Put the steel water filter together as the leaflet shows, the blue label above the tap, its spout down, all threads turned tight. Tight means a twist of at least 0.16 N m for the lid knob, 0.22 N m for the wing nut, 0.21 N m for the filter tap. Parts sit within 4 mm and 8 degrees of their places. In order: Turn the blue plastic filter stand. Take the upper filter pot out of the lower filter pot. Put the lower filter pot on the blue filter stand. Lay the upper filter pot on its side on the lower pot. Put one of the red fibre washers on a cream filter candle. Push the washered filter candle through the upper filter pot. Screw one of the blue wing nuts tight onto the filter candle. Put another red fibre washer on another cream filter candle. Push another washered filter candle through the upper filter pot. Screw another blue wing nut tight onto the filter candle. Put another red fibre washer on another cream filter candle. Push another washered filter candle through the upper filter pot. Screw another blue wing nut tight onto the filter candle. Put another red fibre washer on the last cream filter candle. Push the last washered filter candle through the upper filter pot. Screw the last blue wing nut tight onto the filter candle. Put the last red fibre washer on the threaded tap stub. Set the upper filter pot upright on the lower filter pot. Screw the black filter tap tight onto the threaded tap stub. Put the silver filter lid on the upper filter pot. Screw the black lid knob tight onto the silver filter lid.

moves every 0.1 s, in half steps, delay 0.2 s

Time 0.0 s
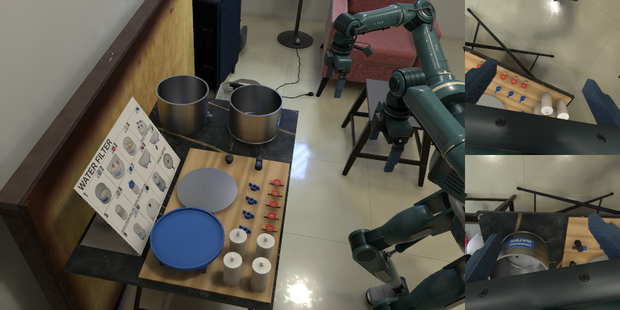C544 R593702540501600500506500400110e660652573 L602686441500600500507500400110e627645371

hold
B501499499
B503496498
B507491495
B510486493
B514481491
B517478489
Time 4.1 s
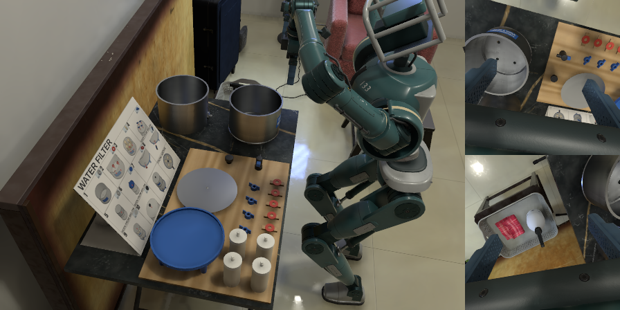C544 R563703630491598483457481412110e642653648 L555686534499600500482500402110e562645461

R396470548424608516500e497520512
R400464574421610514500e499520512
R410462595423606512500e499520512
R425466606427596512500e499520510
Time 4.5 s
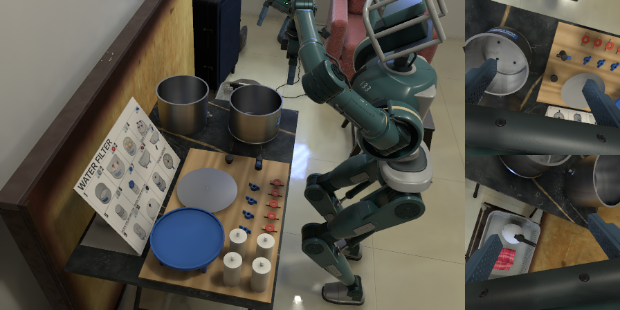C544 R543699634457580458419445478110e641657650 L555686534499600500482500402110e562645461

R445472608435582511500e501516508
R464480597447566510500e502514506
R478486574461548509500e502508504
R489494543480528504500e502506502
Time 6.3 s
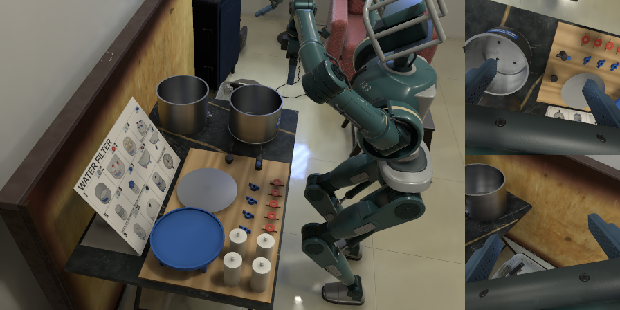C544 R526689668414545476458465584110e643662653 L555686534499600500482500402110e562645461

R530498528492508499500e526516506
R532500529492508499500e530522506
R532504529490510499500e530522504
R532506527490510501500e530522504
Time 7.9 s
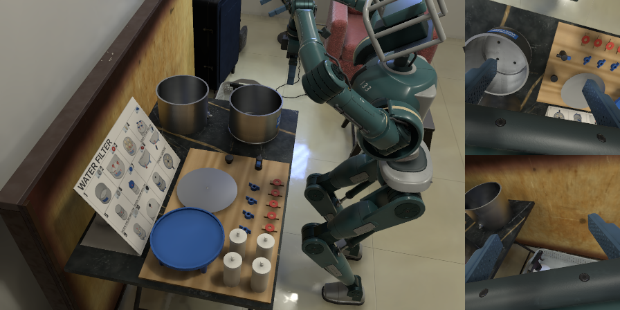C544 R543699680411539476475501597110e659686658 L555686534499600500482500402110e562645461

R471508462488494495500e471526510
R467502457490494495500
R464496453492494495500
R464490453494492494500e461512505 Le500500500
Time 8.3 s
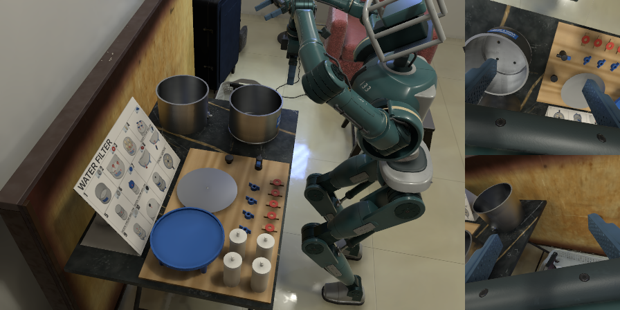C544 R537701672413539469471511595110e654693660 L555686534499600500482500402110e562645461

R464486453498492494500e462504503
R462476447500492494500e458496503
R464474447502494494500e460490503 Le500496500
R469474455504496494500e466486501 Le502498500
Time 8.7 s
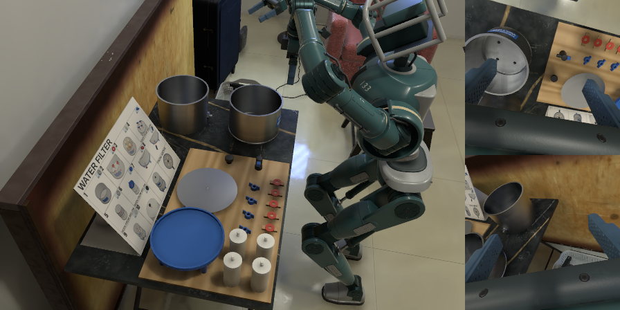C544 R530699662417541464467515593110e647696661 L555686534499600500482500402110e562645461

R473468460506496494500e466482499 Le504500500
R475468462506498494500e468480497
R479466466506500496500e472480498
R482466469508500497500e476474496
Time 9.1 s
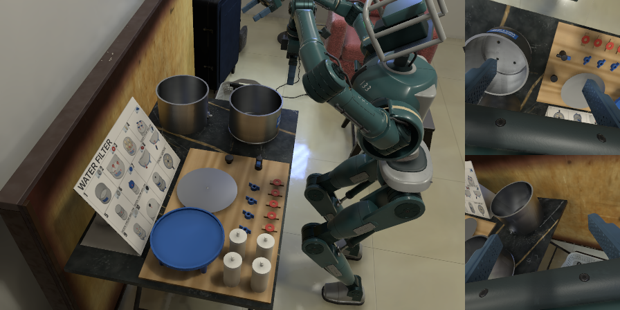C544 R524693652420547462464513592110e638693661 L555686534499600500482500402110e562645461

R486468473510500497500e478474496
R488468477510502497500e484472495
R491470481508502497500e486474495
R493468483508502499500e488476495
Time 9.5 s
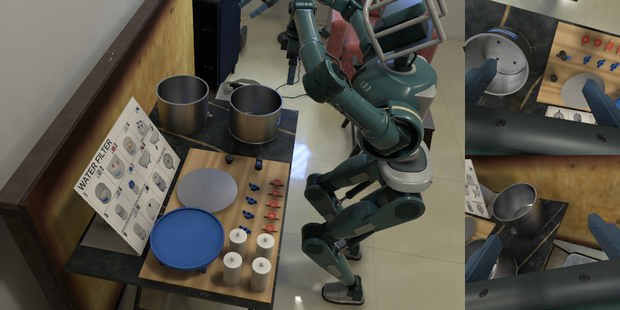C544 R520686646421551466465508593110e633688660 L555686534499600500482500402110e562645461

R493474487508504499500e490476495
R495476490508504499500e494480496
R497480492508502501500e496480496
R498484494506502500500e494488498
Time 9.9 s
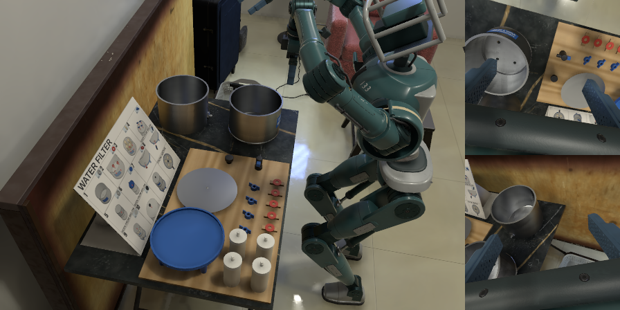C544 R518680643421554471467503594110e630682659 L555686534499600500482500402110e562645461

R500486496504502500500e496490498
R500490498
R500494500502502500500
hold
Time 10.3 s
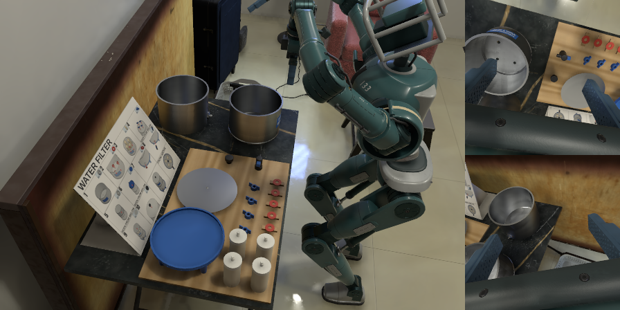C544 R518677642421555474469499595110e630679658 L555686534499600500482500402110e562645461

hold
R467528481498508496489 L481520466500478500493
R437556463499518492478 L461540431500456500486
R422568450499522490500 L451550412500448500500
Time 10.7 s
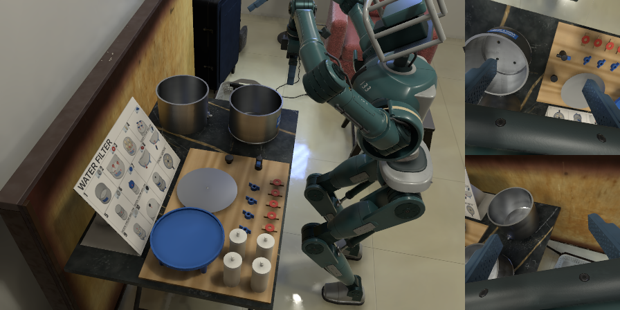C544 R518676642420555476470499595110e630679658 L554686533499600500484500401110e562645460

R424566452499524490475 L455548414500448500489
R427566456499524490500 L456546416500448500500
R425568454501522490482e425476464 L455548414500448500493e514530427
R423566454501522490500 L453550416500448500500e517528433
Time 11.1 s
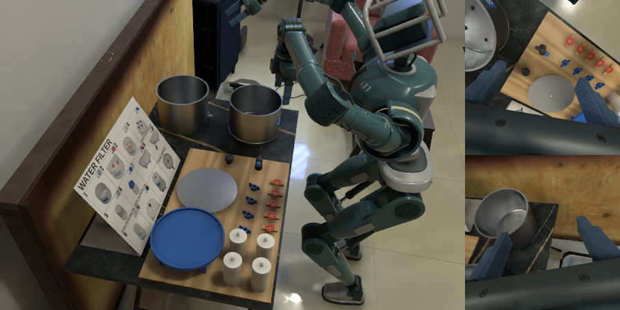C544 R502691631422561488486501599079e618676655 L545696515499600500522500402089e562650445

R425566456499524492487 L455548416500448500493e519530437
R427566456499524492500 L455546416500448500500e519536441
R427566454499522490486 L453546416500448500493e520536445
R425566454501522490500 L453548416500448500500e520536451
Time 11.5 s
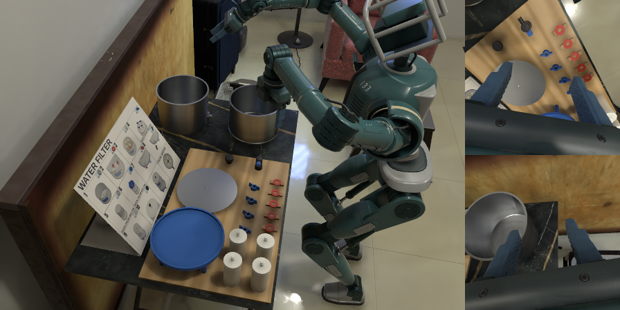C544 R486705622426567500502502600055e601672645 L536707497500600500557500418074e566657430

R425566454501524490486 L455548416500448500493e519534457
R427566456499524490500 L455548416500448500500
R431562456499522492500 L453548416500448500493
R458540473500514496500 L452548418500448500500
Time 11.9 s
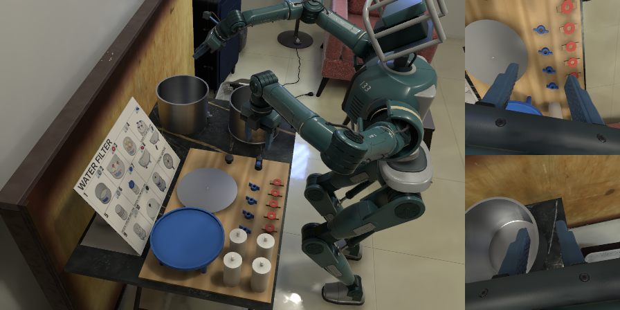C544 R471719611432572512519501598032e582674629 L526717479500600500584500446060e570665419

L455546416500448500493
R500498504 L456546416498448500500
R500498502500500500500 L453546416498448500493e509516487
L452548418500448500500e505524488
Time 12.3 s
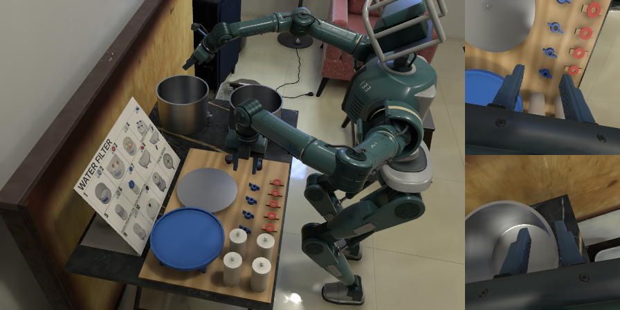C544 R464726607435574518527500596032e572680614 L517728460501600501598500482046e574673413

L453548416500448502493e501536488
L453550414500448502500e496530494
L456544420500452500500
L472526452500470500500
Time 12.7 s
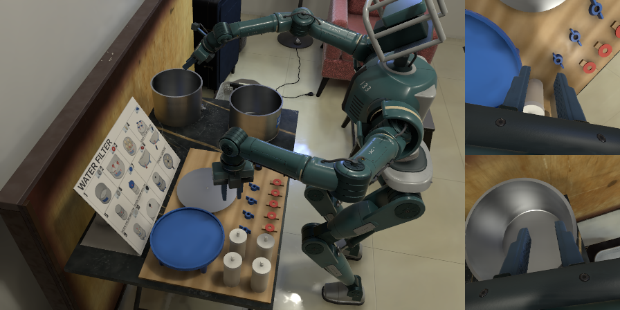C544 R463726607435574518527500596032e572680614 L507738442500600500598499520032e575679410

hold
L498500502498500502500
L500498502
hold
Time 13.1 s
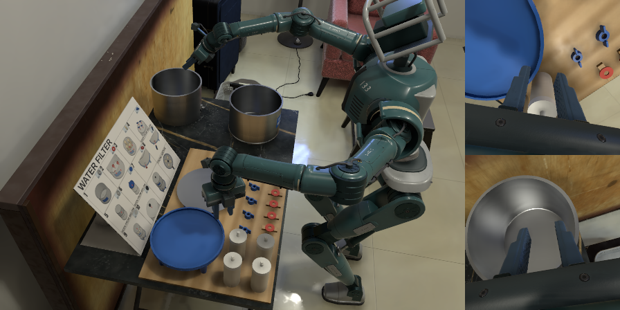C544 R463726607435574518527500596032e572680614 L503743433501600501593499538032e574681410

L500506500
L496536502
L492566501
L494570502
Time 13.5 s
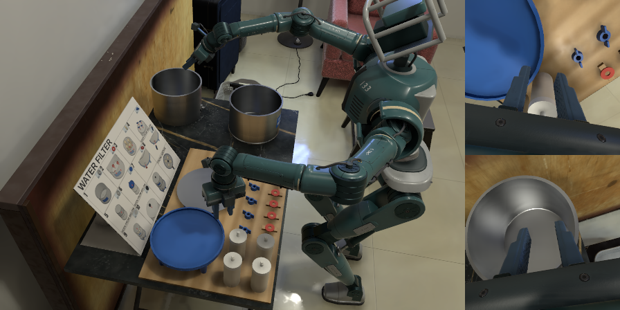C544 R463726607435574518527500596032e572680614 L503744433500600500593500537032e574681410

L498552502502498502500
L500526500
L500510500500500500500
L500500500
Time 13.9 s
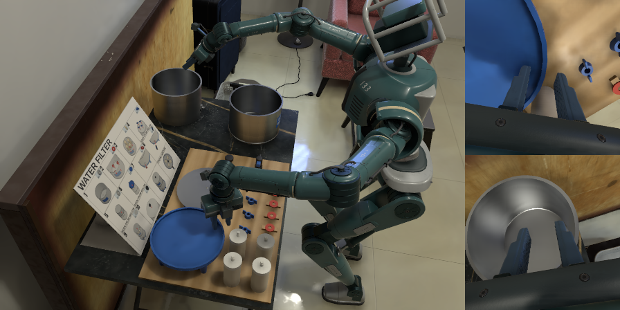C544 R463726607435574518527500596032e572680614 L502757434500600500592500538032e571685411

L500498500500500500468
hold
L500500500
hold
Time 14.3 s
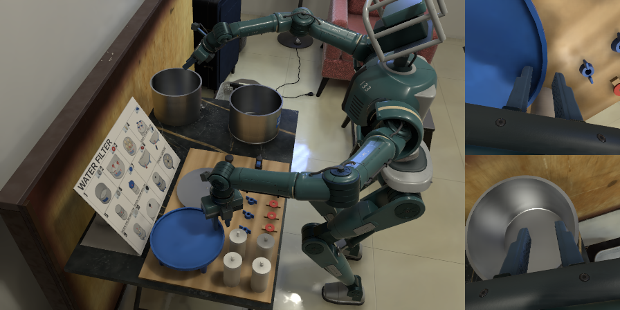C544 R463726607435574518527500596032e572680614 L502757433500600500593500538022e571685411

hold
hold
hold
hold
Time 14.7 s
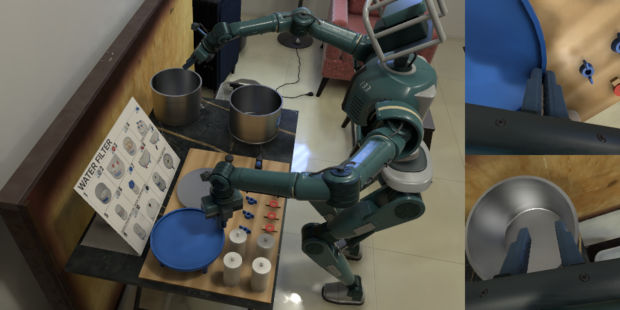C544 R463726607435574518527500596032e572680614 L502757434500600500593500538005e571685411

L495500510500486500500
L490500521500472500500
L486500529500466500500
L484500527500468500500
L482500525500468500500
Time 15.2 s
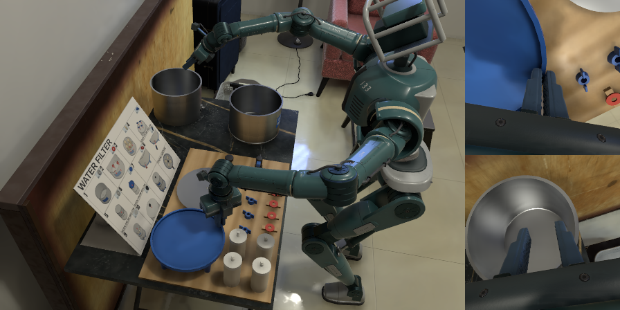C544 R463726607435574518527500596032e572680614 L500757436500600500587500550005e570685412

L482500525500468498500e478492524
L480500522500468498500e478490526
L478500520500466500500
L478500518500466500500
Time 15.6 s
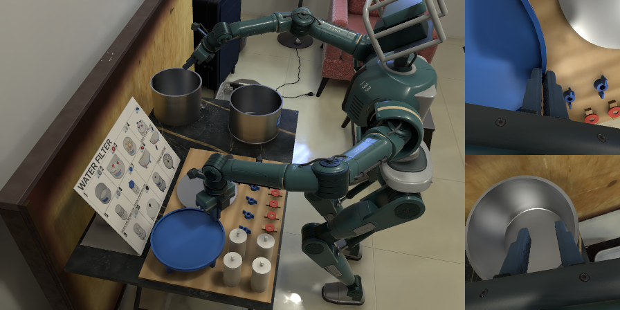C544 R463726607435574518527500596032e572680614 L496757442500600500573500569005e566684417

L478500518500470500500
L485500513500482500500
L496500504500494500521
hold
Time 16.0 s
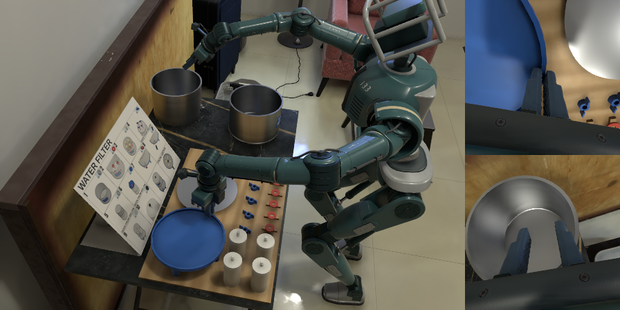C544 R463726607435574518527500596032e572680614 L492757446500600500555500583005e561684422

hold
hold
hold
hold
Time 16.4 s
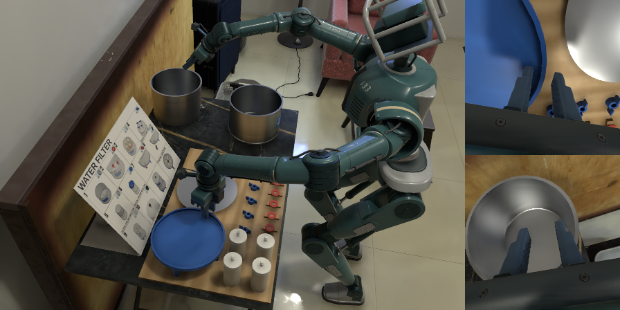C544 R463726607435574518527500596032e572680614 L492757446500600500554500584026e561684422

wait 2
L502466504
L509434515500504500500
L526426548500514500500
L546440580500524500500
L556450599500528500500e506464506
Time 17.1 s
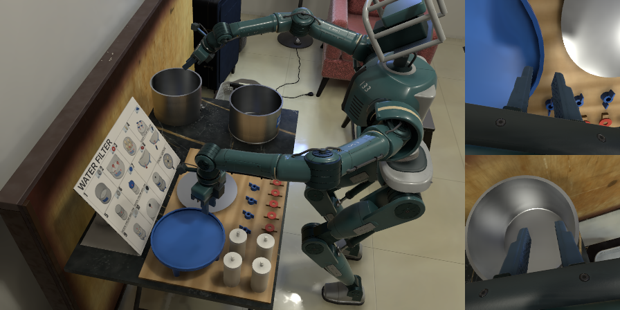C544 R463726607435574518527500596032e572680614 L492750447500600500555500583026e562681422

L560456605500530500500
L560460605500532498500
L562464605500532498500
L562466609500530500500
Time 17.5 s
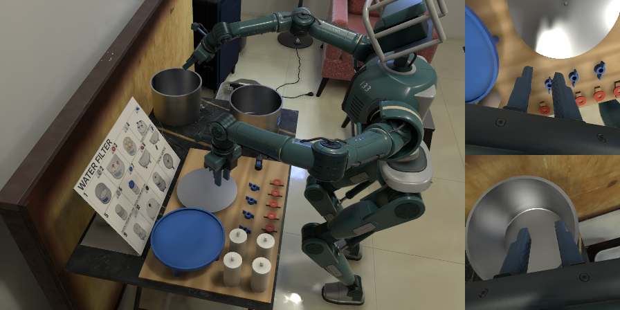C544 R463726607435574518527500596032e572680614 L503739466499600500570501571026e563674422

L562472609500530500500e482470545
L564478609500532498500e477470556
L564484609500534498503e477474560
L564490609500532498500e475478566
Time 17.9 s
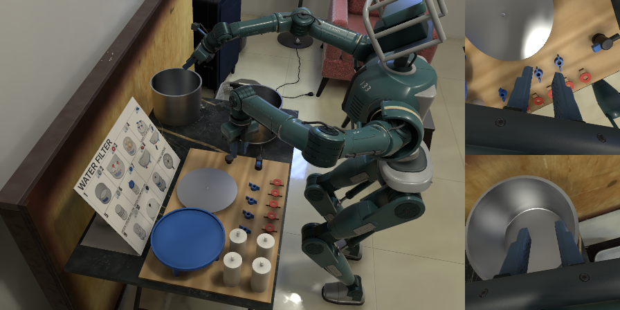C544 R463726607435574518527500596032e572680614 L515732489499600500584501554026e560668430

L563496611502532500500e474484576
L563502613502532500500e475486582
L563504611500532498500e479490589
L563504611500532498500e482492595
